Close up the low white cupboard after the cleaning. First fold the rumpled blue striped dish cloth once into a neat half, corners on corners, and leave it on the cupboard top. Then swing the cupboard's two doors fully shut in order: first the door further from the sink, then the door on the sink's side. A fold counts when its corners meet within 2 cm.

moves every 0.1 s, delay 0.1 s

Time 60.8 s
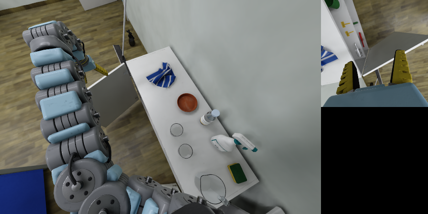C569 R405638348500600500409500458092e429566297 E475569

hold
R500498500
R500494500e500494499
R499489500e499488500
R499483501e499483500
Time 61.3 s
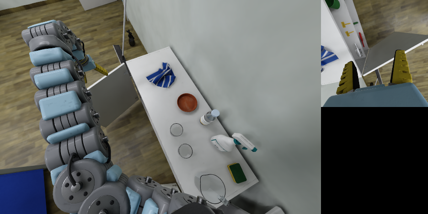C569 R405637348500600500409500458092e429566296 E475569

R500479501e500479501
R500476500e500476500
R500472500e500474499
R500471500e500474500
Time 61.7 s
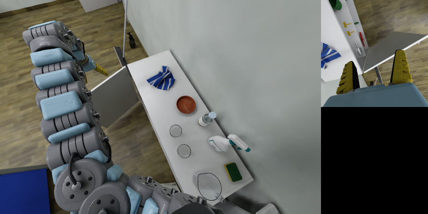C569 R405637348500600500409500458092e429568297 E475569

R500476500e500476500
R500483499e499481500
R501481499e500482500
R500478500e500479501
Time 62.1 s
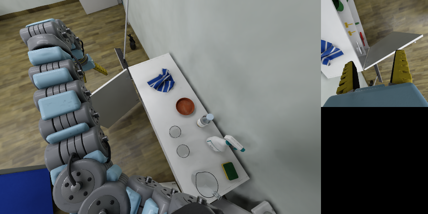C569 R405636348500600500409500458092e429566296 E475569

R500478500e500478500
R500479500e500479500
R500483500e500483501
R500483500e499482500
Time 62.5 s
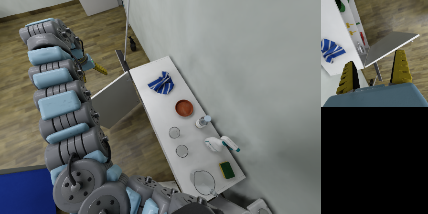C569 R405636348500600500409500458092e429565296 E475569

R501480500e500479500
R500478500e500478500
R499478500e499478500
R500477500e500478500
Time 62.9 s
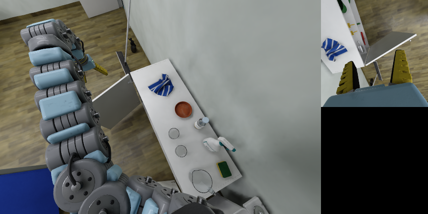C569 R405636348500600500409500458092e429567296 E475569

R500479500e500479500
R500483500e500481500
R500488500e500485501
R500492500e500489500
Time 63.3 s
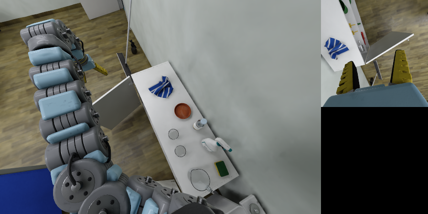C569 R405637348500600500409500458092e429566296 E475569

R500497500e500497500
hold
hold
hold
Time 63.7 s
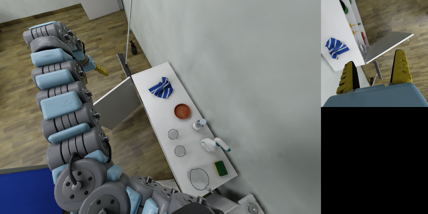C569 R405638348500600500409500458092e429566297 E475569

B501500500
B506500498
B514500494
B523500490
R500499501 B531500487
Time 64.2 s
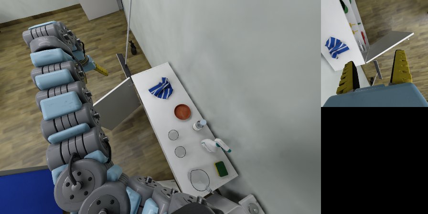C569 R405638348500600500409500458092e429566296 E475569

B538501485
B545502482
B552502479
B557503477
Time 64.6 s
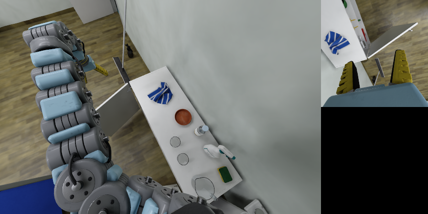C569 R405638348500600500409500458092e429566296 E475569

B561504476
B564506474
B566508473
B568509473
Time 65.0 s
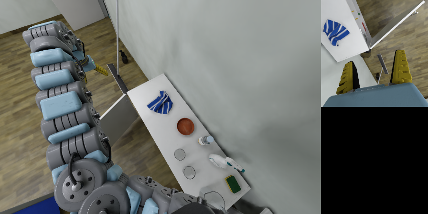C569 R405638348500600500409500458092e429566296 E475569

B568510472
B567511472
B566513473
B563514475
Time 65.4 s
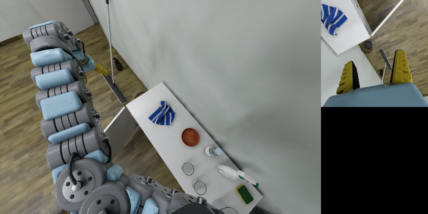C569 R405638348500600500409500458092e428566301 E475569

B559514476
B553514477
B548514479
B542513482
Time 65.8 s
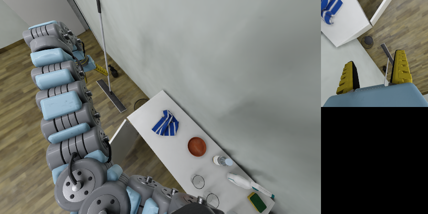C569 R405638348500600500409500458092e429566297 E475569

B535511486
B528509489
B520507491
B512504494
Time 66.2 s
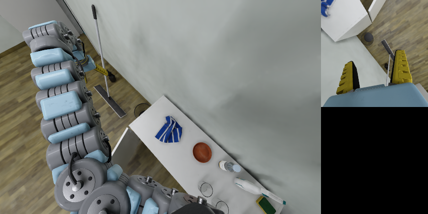C569 R405638348500600500409500458092e429566297 E475569

hold
hold
hold
hold
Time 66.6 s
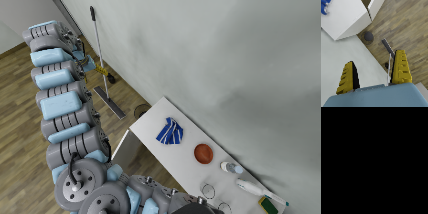C569 R405638348500600500409500458092e429566297 E475569

hold
R512512496500501500497
R524525493500501500493
R532533490500501500500
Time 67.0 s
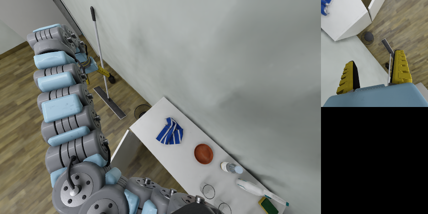C569 R409641347500600500409500458086e430568295 E475569

R532531491500502500500
R521521492
hold
hold
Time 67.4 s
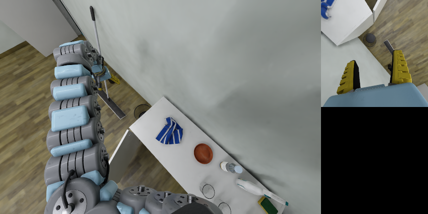C569 R420652344499600499408499460085e436574291 E475569

R500500500
Re503528495
Re505533495
Re505534495
Re506536495
Re506538495
Re508540496
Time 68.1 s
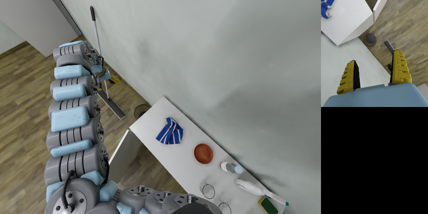C569 R419652344500600500408500460085e436574291 E475569

Re516558501
Re518552502
Re516541504
R496503494500497499500e514530503
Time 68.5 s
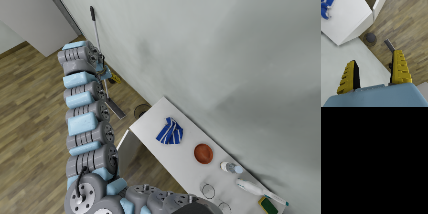C569 R420651345499600500407499462085e439585291 E475569

Re510518505
Re508510506
hold
R501501499499500500495e505505504
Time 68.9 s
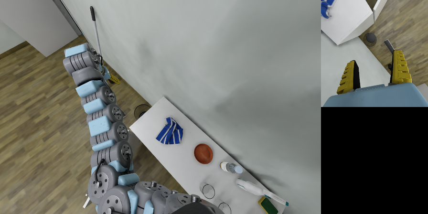C569 R419652344500600501408501460085e443594293 E475569

R505505498
R512512497
R513515495
R514514496500501501500
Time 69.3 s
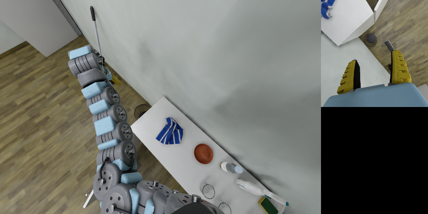C569 R422654343500600500408500460080e447597293 E475569

R514513497501501500496e524517500
R517515496501501500500e535524506
R521522494500501500500e540526508
R521524493e542525507
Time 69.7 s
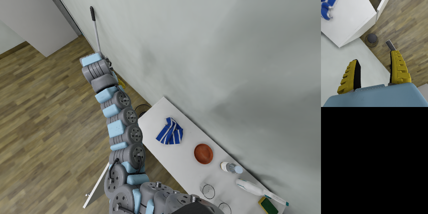C569 R427659342500600501408500461077e457604293 E475569

R525525493499501500495e545525506
R530530490499502500500e549530507
R533534489499502501495e550532505
R535535488
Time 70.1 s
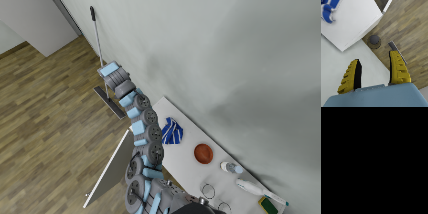C569 R439672338501600501407501463073e476616296 E475569

R536535489499502501494
R538535489
R538534488500502501494
R539533487500502501500
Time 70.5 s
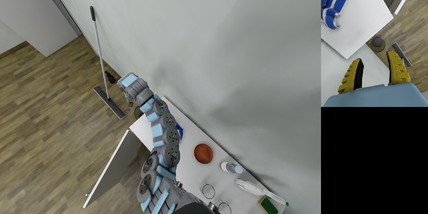C569 R455688333501600500406501465064e495626293 E475569

R539532488500502501494e539526485
R540531488500502501500e535531483
R539529488500502501494e533526481
R541531488500502500500
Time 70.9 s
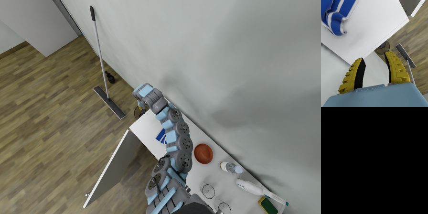C569 R472702327500600500405500468054e513638287 E475569

R541531487500502500494
R540529487500502500500
R540529487500502500494e528518477
R541529487e526518477
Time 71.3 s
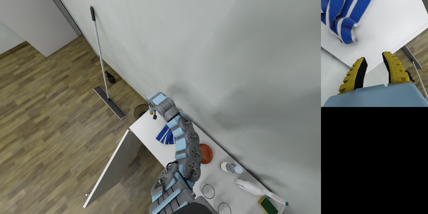C569 R491716322500600500404500471045e526645278 E475569

R539528488500502501495
R535524490
R526518492
R512509497501501499500
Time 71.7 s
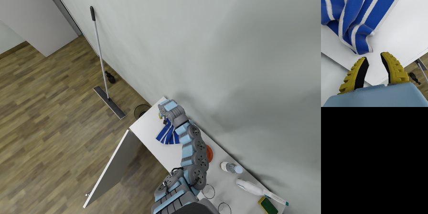C569 R507728316499600499404499474037e537651269 E475569

R503502499
hold
R501500499500500500500
R500504500
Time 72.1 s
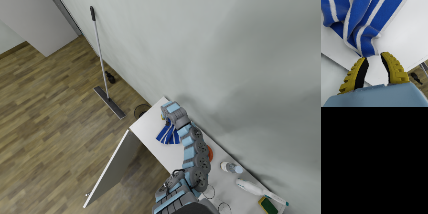C569 R511730316500600500403500474037e538652267 E475569

R500512500
R500519500
R500521500
R500521501
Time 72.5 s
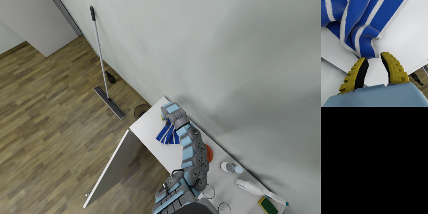C569 R511734316500600500403500474037e537655267 E475569

R500520501
R500515500
R500507500
R501502500
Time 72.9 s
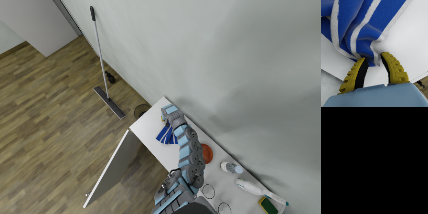C569 R511743316500600499403500474037e534659267 E475569

hold
hold
hold
R500500500500500500463
hold
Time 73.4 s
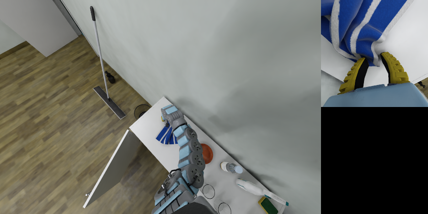C569 R511744316500600500403500474037e534660267 E475569

hold
hold
hold
hold
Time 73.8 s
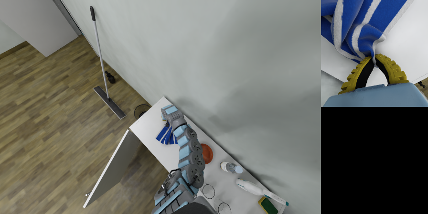C569 R511744316500600500403500474000e534660267 E475569

hold
hold
hold
hold
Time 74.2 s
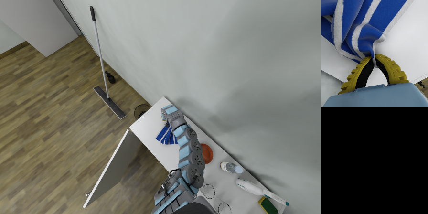C569 R511744316500600500403500474000e534660267 E475569

hold
hold
hold
hold
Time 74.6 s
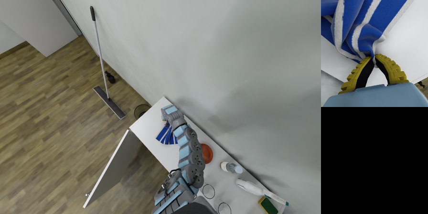C569 R511744316500600500403500474000e534660267 E475569

hold
hold
hold
hold
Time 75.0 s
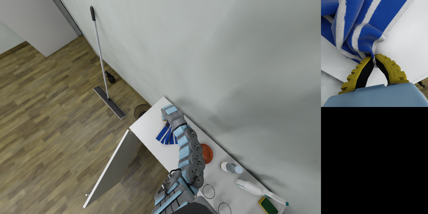C569 R511744316500600500403500474000e534660267 E475569

hold
hold
hold
hold
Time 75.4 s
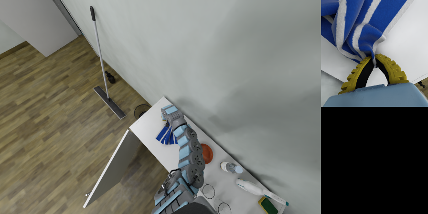C569 R511744316500600500403500474000e534660267 E475569

hold
hold
hold
hold
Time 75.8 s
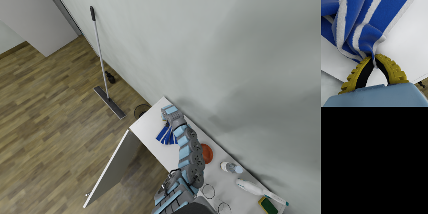C569 R511744316500600500403500474000e534660267 E475569

hold
hold
hold
hold
